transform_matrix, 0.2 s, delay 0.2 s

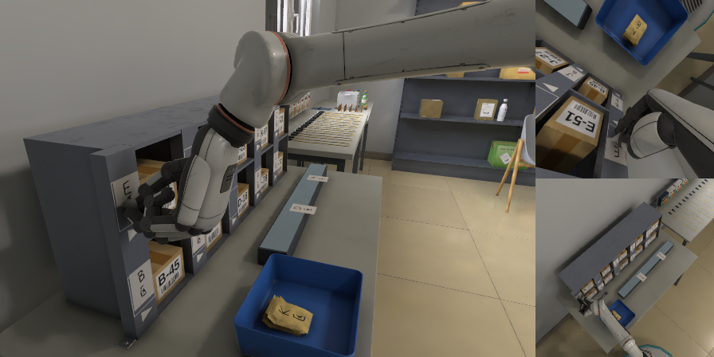R 762 123 262, 90 31 -30, -35 11 -93, 0, tips 22 57 176, 34 74 178, 9 74 178, -14 58 92, -30 56 83. Base. Camera 357 410 485, 48 -80 -36, -85 -52 1
matrix: 0.252 -0.349 0.902 0.762 -0.945 0.113 0.308 0.123 -0.209 -0.930 -0.301 0.262; gripper: 0.000; thumb: 0.022 0.057 0.176; index: 0.034 0.074 0.178; middle: 0.009 0.074 0.178; ring: -0.014 0.058 0.092; little: -0.030 0.056 0.083
base: 0.000 0.000 0.000

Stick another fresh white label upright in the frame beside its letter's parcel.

matrix: 0.257 -0.352 0.900 0.768 -0.944 0.109 0.312 0.126 -0.208 -0.930 -0.304 0.258; thumb: 0.022 0.054 0.176; index: 0.035 0.077 0.179; middle: 0.009 0.077 0.178; ring: -0.014 0.058 0.091
